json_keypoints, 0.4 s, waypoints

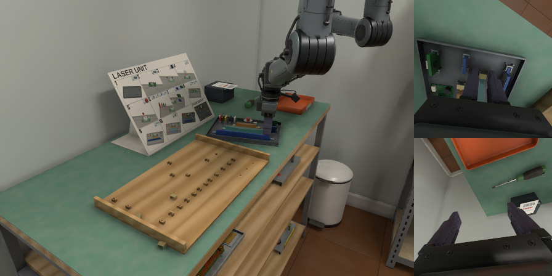R 398 -401 203, 48 -1 -88, 1 100 0, 94. L 234 41 29, 0 0 -100, -41 91 0, 21. Base. Camera -256 975 499, 58 -69 -44, -76 -64 0
{"right": {"points": [339.9, -399.9, 308.7, 396.9, -457.7, 203.6, 398.1, -343.7, 203.3]}, "left": {"points": [233.3, 41.0, 148.7, 225.5, 60.0, 28.7, 242.1, 22.9, 28.7]}, "base": [0.0, 0.0, 0.000]}

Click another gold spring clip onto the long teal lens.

{"right": {"points": [339.4, -399.5, 308.6, 396.5, -457.4, 203.5, 397.6, -343.4, 203.2]}, "left": {"points": [233.4, 58.1, 187.2, 224.6, 79.3, 67.2, 243.3, 37.6, 67.2]}, "base": [-0.1, 0.2, 0.000]}
